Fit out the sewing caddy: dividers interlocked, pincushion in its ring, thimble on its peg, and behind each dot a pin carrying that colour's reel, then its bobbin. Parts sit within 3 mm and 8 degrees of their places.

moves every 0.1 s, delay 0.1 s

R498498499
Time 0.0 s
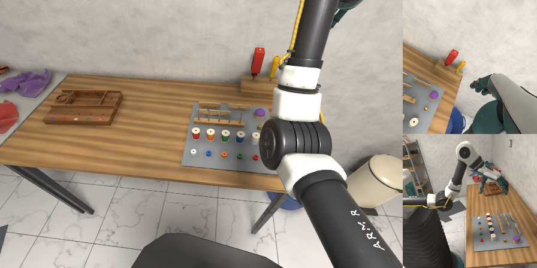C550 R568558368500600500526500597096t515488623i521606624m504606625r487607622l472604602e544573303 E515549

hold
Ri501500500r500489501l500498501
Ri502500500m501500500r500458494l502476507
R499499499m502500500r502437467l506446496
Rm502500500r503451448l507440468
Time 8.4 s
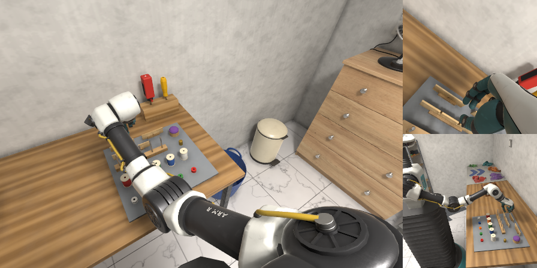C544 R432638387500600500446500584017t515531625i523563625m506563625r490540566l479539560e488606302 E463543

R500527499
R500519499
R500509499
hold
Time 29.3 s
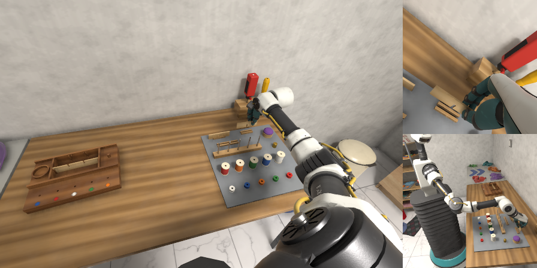C544 R563645421500600500473500596000t515541625i524554626m507555625r490542556l478541551e579597317 E463543

R454480479
R452486478
R454489479
R458491481
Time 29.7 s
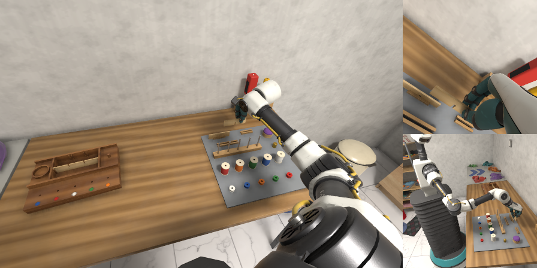C544 R546636413500600500473500596000t515541625i524554626m507555625r490543556l478542551e581600315 E463543

R467494485
R478496490
R490498495
hold
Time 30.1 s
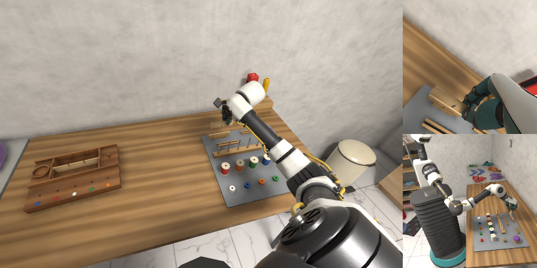C544 R533634407500600500473500596000t515541625i524554626m507555625r490543556l478542551e574607314 E463543

hold
R500498499
B500501501
B504506508
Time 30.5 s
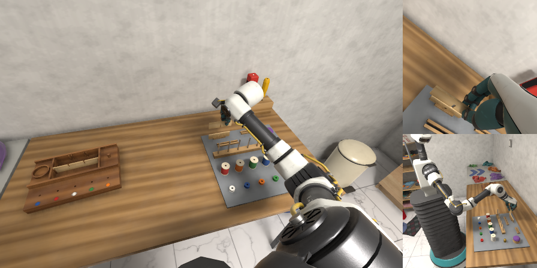C544 R532634407500600500473500596000t515541625i524554626m507555625r490543556l478542551e573607314 E463543

B510516520
B517528534
B523539546
B528547556
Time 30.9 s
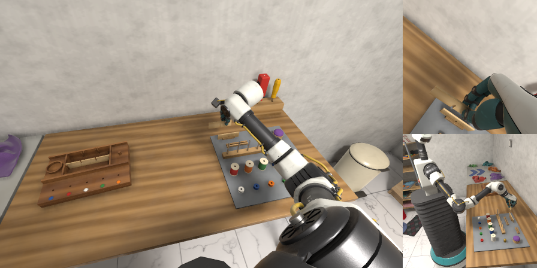C544 R530634407499600500473500596000t515541625i524554626m507555625r490543556l478542551e570607314 E463543

B531552563
B531554566
B530553564
B528549559
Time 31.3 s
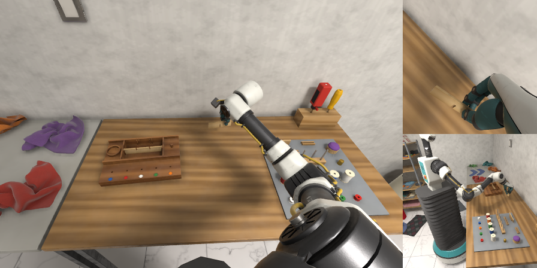C544 R532634407500600500473500596000t515541625i524554626m507555625r490543556l478542551e574607313 E463543

B525542551
B519533540
B513522527
B506510513
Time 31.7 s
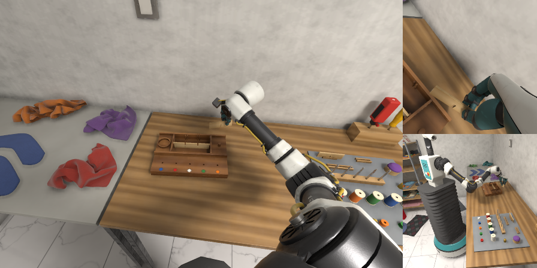C544 R533634407500600500473500596000t515541625i524554626m507555625r490543556l478542551e576607313 E463543

hold
hold
hold
hold
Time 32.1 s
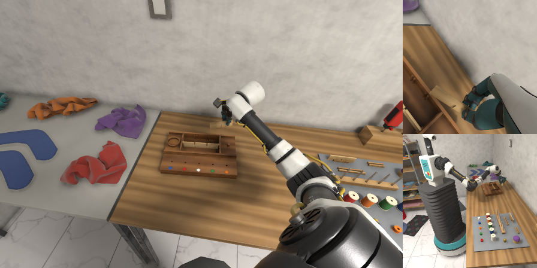C544 R533635407500600500473500596000t515541625i524554626m507555625r490543556l478542551e574606314 E463543

hold
hold
hold
hold
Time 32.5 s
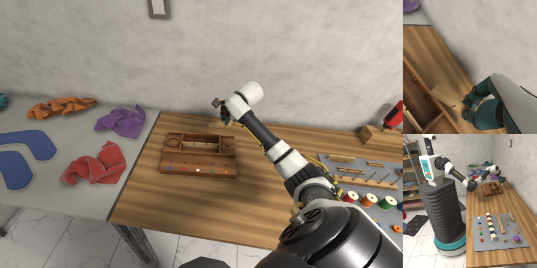C544 R532634407500600500473500596000t515541625i524554626m507555625r490543556l478542551e574607314 E463543

hold
hold
R497496503500498500500
R496494508500495500500
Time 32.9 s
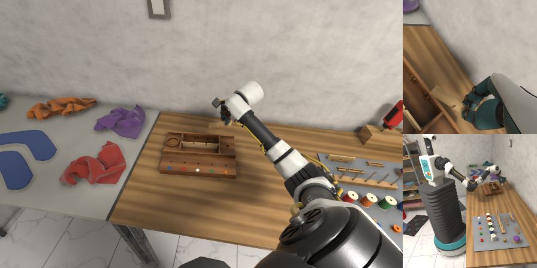C544 R532634407500600500473500596000t515541625i524554626m507555625r490543556l478542551e573607314 E463543

R493494515501491501500
R491496520501488501500
R489498524500485501500
R488499525500483501500
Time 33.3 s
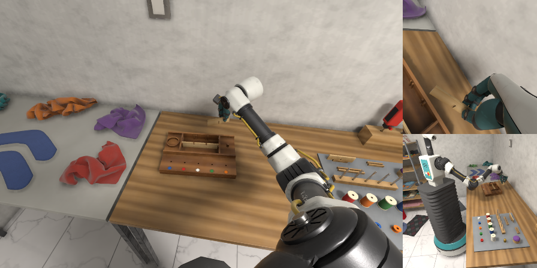C544 R530633413499600500462499593000t515541625i524554626m507555625r490543556l478542551e567606318 E463543

R486500523501482501500
R486500519501481501500
R486500514501481501500
R487501508501482502500
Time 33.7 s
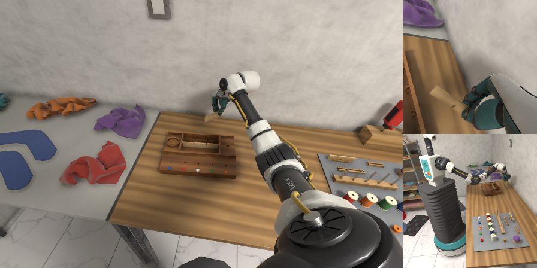C544 R524634423498600499440499580000t515541625i524554626m507555625r490543556l478542551e553601327 E463543

R487502501501482502500
R488501496501482501500
R489501489501482501500
R489502483500482501500
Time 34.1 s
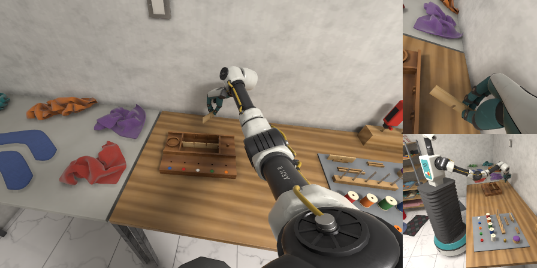C544 R519635425495600499422497562000t515541625i524554626m507555625r490543556l478542551e546594333 E463543

R491503477500481501500
R491503473499481501500
R493505467499482501500
R494506465499483502500
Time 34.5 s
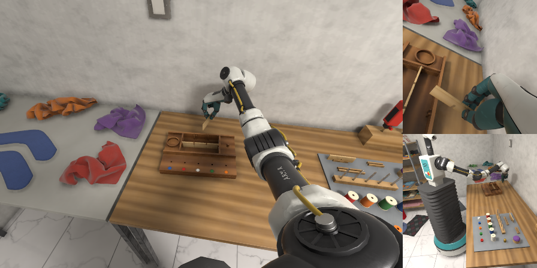C544 R515637417495600498408496539000t515541625i524554626m507555625r490543556l478542551e547595332 E463543

R495508464499483502500
R496508467499485501500t501514495
R497510474499489501500
R499509483499493501500
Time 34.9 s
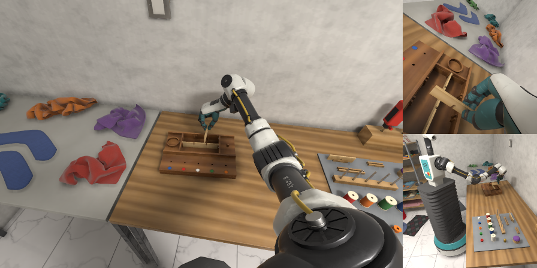C544 R512641404494600496402494516000t515541625i524554626m507555625r490543556l478542551e554601327 E463543

R499506491
R500501496500499500500
hold
R500497498
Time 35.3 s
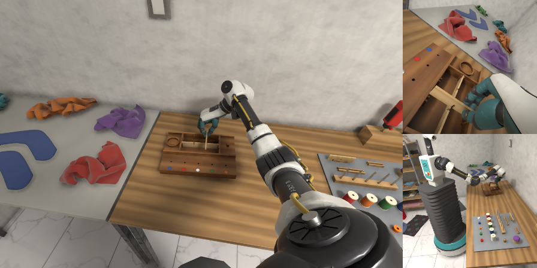C544 R512644399493600495401494510000t515540625i524554626m507555625r490543556l478542551e556603325 E463543

hold
hold
R500500498502499501500
R501501498505499502500
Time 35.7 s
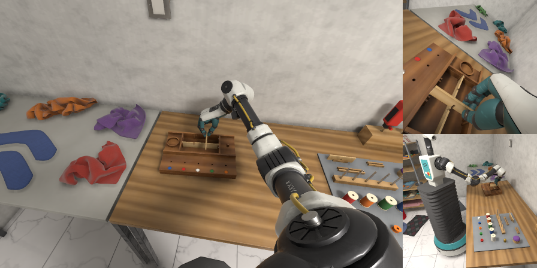C544 R512644399493600495401494510000t515540625i524554626m507555625r490543556l478542551e556603325 E463543

R501502498504500502500
R500501497
R499500498
hold
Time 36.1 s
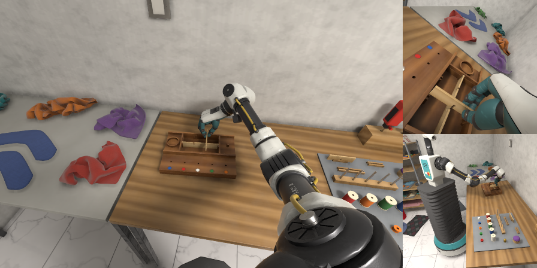C544 R512645399491600499401491509000t515540625i524554626m507555625r490543556l478542551e558604323 E463543

hold
hold
R500500498
R501502498
R501502499
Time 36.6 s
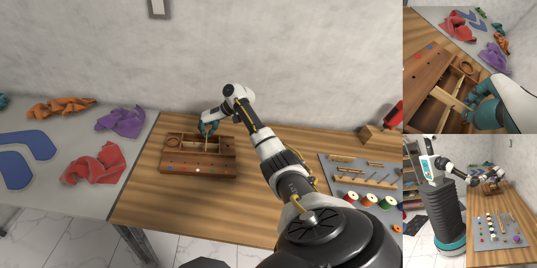C544 R512646399491600499401491509000t515540625i524554626m507555625r490543556l478542551e558605323 E463543

R500501500501499500500
R499500500502499500500
R499501498503500500500
R500502497504500500500
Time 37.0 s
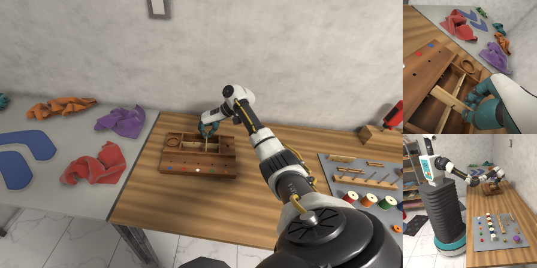C544 R512647400491600500401491508000t515540625i524554626m507555625r490543556l478542551e558605323 E463543

R500502497504500500500
hold
hold
hold
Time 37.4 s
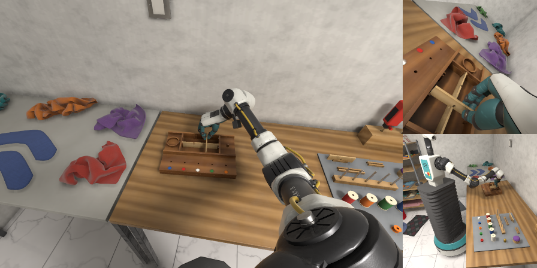C544 R512649399491599504401491508000t515540625i524554626m507555625r490543556l478542551e560606321 E463543

R500500499
R500502499
R500503499
R499502499
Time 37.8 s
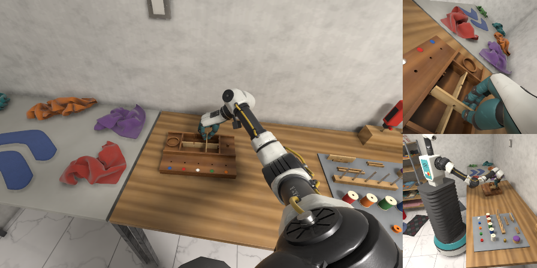C544 R512649399491600504401491508000t515540625i524554626m507555625r490543556l478542551e560606321 E463543

R499502499
R500501499
R500501499
R500502499
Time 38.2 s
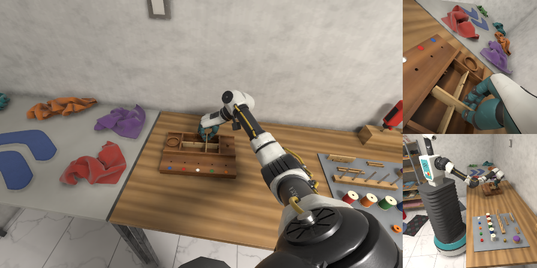C544 R512651399491599504401491508000t515540625i524554626m507555625r490543556l478542551e559607321 E463543

hold
hold
Rt502513495m499492496
hold
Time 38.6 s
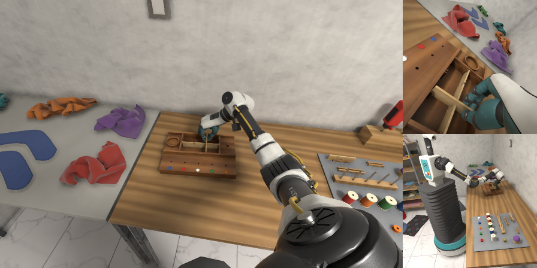C544 R512652399491599504401491508000t515540625i524554626m507555625r490543556l478542551e559607321 E463543

hold
R500501499
R500504499
R500505499
R499504499
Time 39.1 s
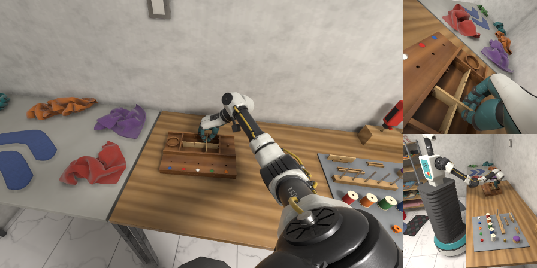C544 R512653399491599504401491508000t515540625i523554626m507554625r490543556l478542551e559607321 E463543

hold
hold
R500498499
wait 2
Rt501507498i499496498m499497498
R500497499t500499500i500499500m500499500
Rt500498500i500502500m500502500
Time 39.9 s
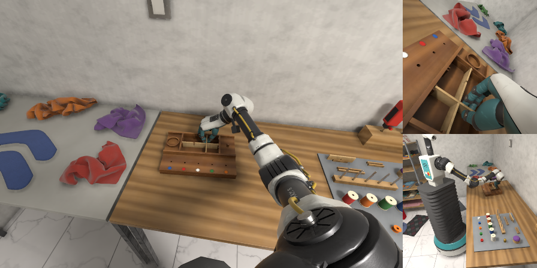C544 R512655399491599504401491508000t515540625i524554626m506555625r490543556l478542551e558608321 E463543

R500496499t500496500i500504500m500504500
R500493499t500492500i501510500m500509500r500499502l500499501
R500489498i500507500m500506500r500496504l501498505
R500483498t500496500r500499505l500499504
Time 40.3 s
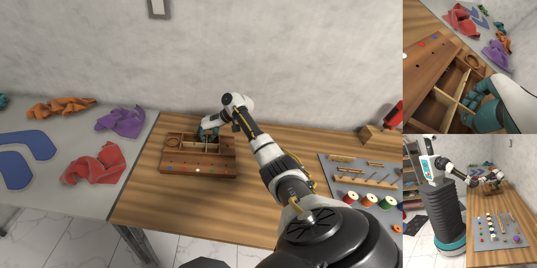C544 R512653399491599504401491508013t515533625i524561626m506561625r490542557l478541551e558607321 E463543

R500477498r500499503l501498504
R499476499r500501504l500499504
R499481498l501499504
R500488499r500501503
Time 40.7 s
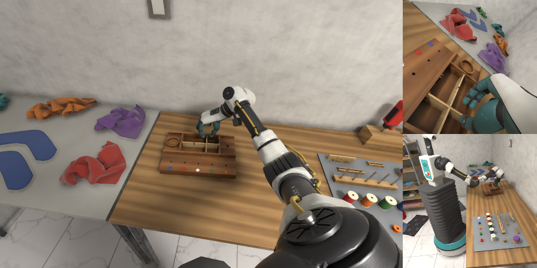C544 R512645399491599504401491508017t515531625i524563626m506563625r490541562l478539557e560606321 E463543

Rr500500502
hold
Rr500499501
Rr500499501
B499499498
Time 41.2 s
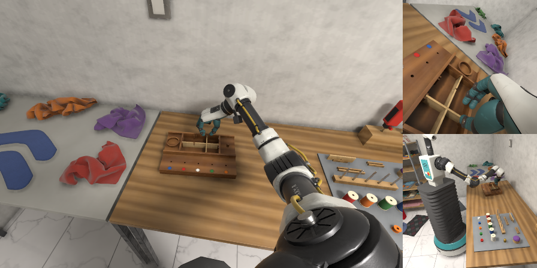C544 R512644400491599504401491508017t515531625i524563626m506563625r490541565l479539559e561605322 E463543

B494494491
B487488481
B481483471
B476478463
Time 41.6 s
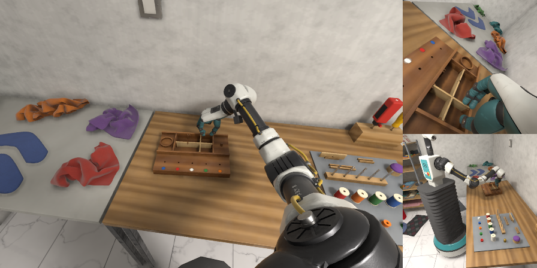C544 R514644399491600504401491508017t515531625i524563626m506563625r490540566l479539559e561605322 E463543

B472475457
B469473454
B468472453
B470473454
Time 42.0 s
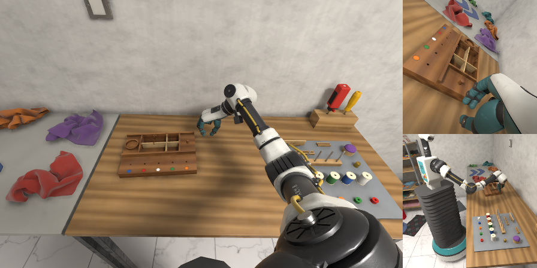C544 R513644399491600504401491508017t515531625i524563626m506563625r490540566l479539559e558605323 E463543

R499498498 B473476459
B477479464
B483484473
B490490483
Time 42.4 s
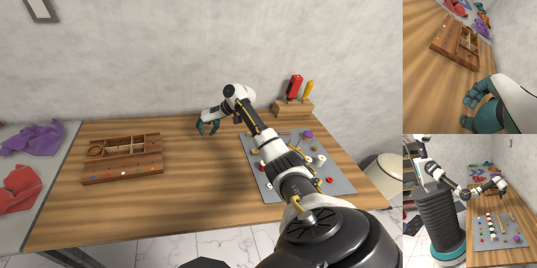C544 R511644399490599504401490508017t515531625i524563626m506563625r490540566l479539559e557605323 E463543

hold
hold
R498499500 B500500500
R506498501500504500500
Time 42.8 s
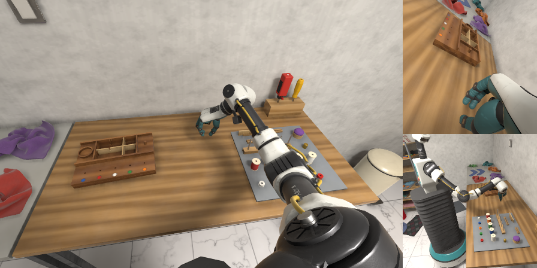C544 R512644399491599504401491508017t515531625i524563626m506563625r490540566l479539559e561605322 E463543

R515498503500508500500
R521498505500513499500
R523499506499516499500
R525499507499518499500
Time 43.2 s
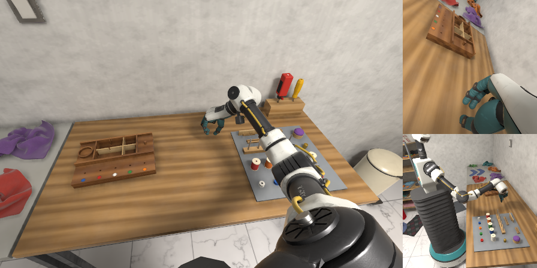C544 R518644401492600505403491521017t515531625i524563626m506563625r490540566l479539559e565604320 E463543

R527500508500519499500
R528500508500520498500
R528501508499520499500
R528501508499519499500
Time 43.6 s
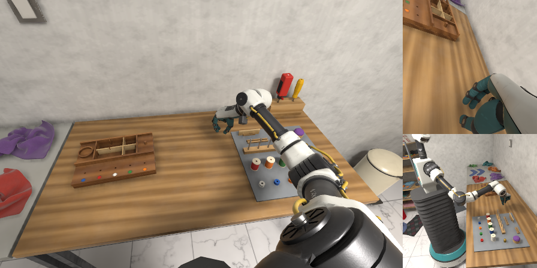C544 R529644405495600505412494547017t515531625i524563626m506563625r490540566l479539559e575602317 E463543

R528501509499519499500
R527500509499520499500
R528501508499520499500
R528501508499519499500
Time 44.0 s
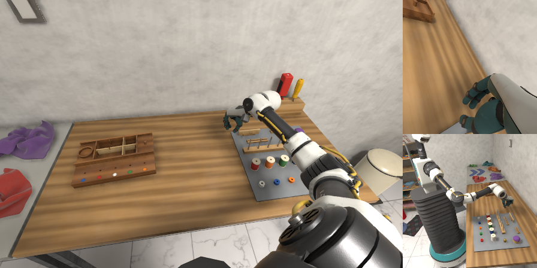C544 R541646409498600504428495569017t515531625i524563626m506563625r490540566l479539559e581599315 E463543

R528501508499519499500
R528501509499520499500
R528502509499520499500
R527502508499519499500
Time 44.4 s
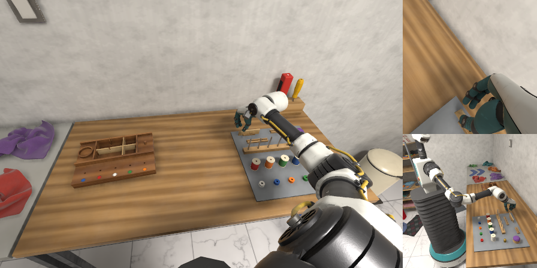C544 R553647413499600502450497587017t515531625i524563626m506563625r490540566l479539559e584597313 E463543

R527502508499519499500
R525502507499518500500
R522502506499516500500
R517502505499512500500
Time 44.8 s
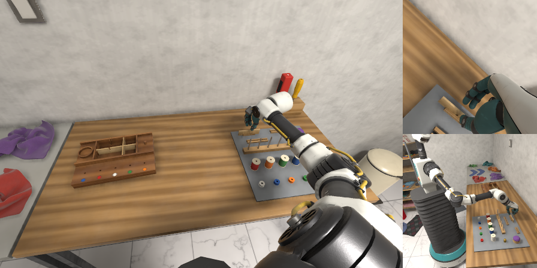C544 R564648417500600501474499597017t515531625i524563626m506563625r490540566l479539559e584598314 E463543

R512501503499508499500
R506500501500504499500
hold
hold
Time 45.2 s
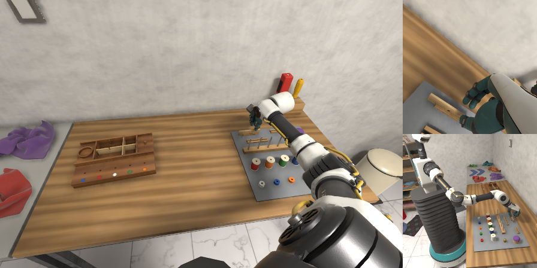C544 R568650419500600499484501599017t515531625i524563626m506563625r490540566l479539559e582598314 E463543

hold
R500505498
R501512498
R500515498
R500511498
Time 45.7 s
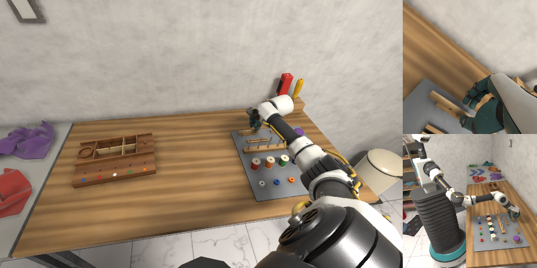C544 R568653419500600500484500599017t515531625i524563626m506563625r490540566l479539559e581600314 E463543

R499505498
hold
hold
R500498498
hold
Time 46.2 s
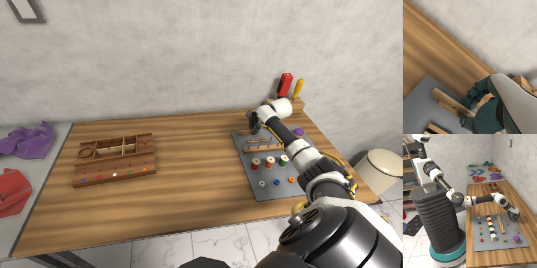C544 R568656418500600500484500599017t515531625i524563626m506563625r490540566l479539559e580601314 E463543

Rt500507499i500494499m500495500
hold
Rt500506500i500495500m500495500
Rt500504500i500496500m500495500
Rt500503500i500496500m500495500
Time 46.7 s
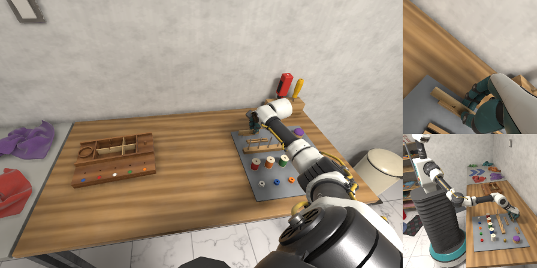C544 R568656418500600500484500599006t515537624i524557625m506558625r490540566l479539559e580601314 E463543

Rt500505500i500495500m500495500
Rt500501500i500498500m500499500
Rt500506498i499498499m500498498
Rt501512495i499496498m499495497r500500497l500501498
